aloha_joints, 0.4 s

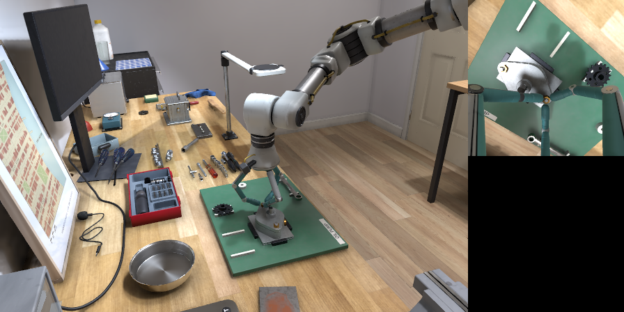R joints 48 59 -71 98 66 -75 124, 523 -386 39, 0 0 -100, 8 -100 0, 15, tips 0 -12 166, 13 8 168, -13 6 167. Torso joints 488. Base. Camera 834 381 605, -26 -86 -43, -95 32 -5
[0.838, 1.032, -1.243, 1.711, 1.153, -1.316, 2.162, 0.09, 0.000, -0.012, 0.166, 0.013, 0.008, 0.168, -0.013, 0.006, 0.167, 0.488, 0.000, 0.000, 0.000]

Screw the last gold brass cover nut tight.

[0.899, 1.044, -1.326, 1.711, 1.181, -1.278, 1.153, 0.10, 0.000, -0.014, 0.167, 0.013, 0.008, 0.168, -0.013, 0.007, 0.167, 0.489, 0.000, 0.000, 0.000]
